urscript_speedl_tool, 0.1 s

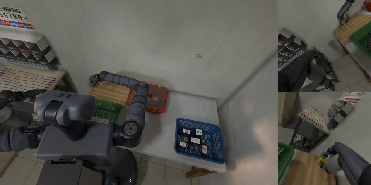R -371 883 732, -15 99 8, -86 -17 48, 2, tips 16 33 123, 17 57 125, 6 44 64, -10 42 57, -22 41 52. L -667 788 503, 0 100 0, -19 0 -98, 96, tips 15 12 123, 21 -106 124, 4 -106 125, -13 -107 122, -28 -104 102. Base. Camera 1780, 1 80 60, 100 -2 0

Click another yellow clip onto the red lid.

speedl(in_tool([-0.172, -0.167, -0.044, 0.10, -0.13, 0.66]), a=5) # right
rq_move(255) # right
set_thumb([0.000, 0.000, 0.000]) # right
set_index([0.000, 0.000, 0.000]) # right
set_middle([0.000, 0.000, 0.000]) # right
set_ring([0.000, 0.000, 0.000]) # right
set_little([0.000, 0.000, 0.000]) # right
speedl(in_tool([0.000, 0.000, 0.000, 0.00, 0.00, 0.00]), a=5) # left
rq_move(0) # left
set_thumb([0.000, 0.000, 0.000]) # left
set_index([0.000, 0.000, 0.000]) # left
set_middle([0.000, 0.000, 0.000]) # left
set_ring([0.000, 0.000, 0.000]) # left
set_little([0.000, 0.000, 0.000]) # left
set_base([0.000, 0.000, 0.00])
